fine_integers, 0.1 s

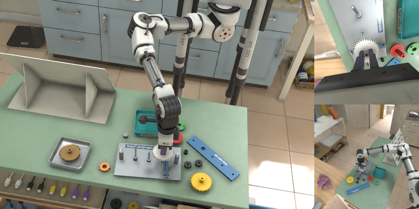R 766 -113 946, 0 -1 -100, -99 -17 0, 15. Base. Camera 1568 -23 2008, -69 -11 -72, -22 97 6
76631,-11310,94577,23927,-20191,112,1486,0,0,0

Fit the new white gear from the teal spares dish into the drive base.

76631,-11311,92677,23926,-20192,105,0,2,-1,0
